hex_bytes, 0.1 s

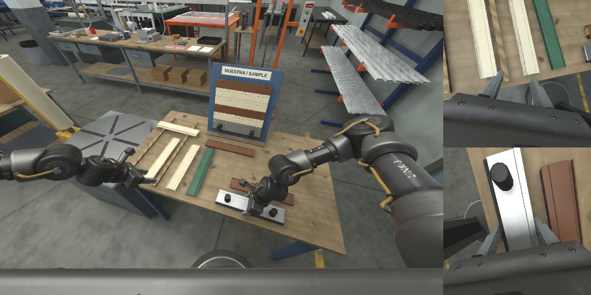R 111 662 242, -29 95 9, 31 0 95, 69. L -315 563 329, 34 85 40, 76 0 -65, 56. Base. Head 0 49. Camera 677, 0 75 66, 100 0 0

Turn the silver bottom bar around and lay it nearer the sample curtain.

8018007F97FB80080F7768008008008008008007E0800800800800800
